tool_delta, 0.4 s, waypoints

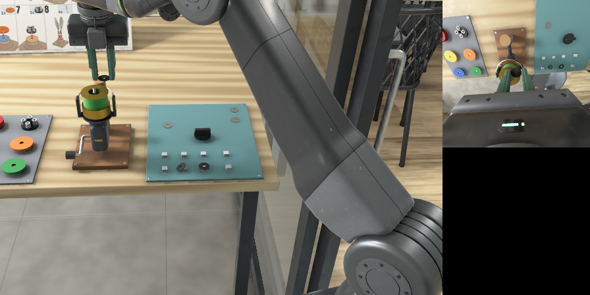R -220 538 956, 0 100 1, 100 0 9, 23. Base. Camera 734, 3 60 80, 100 -4 0

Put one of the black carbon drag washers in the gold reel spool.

R478480503500500500495 B500500500
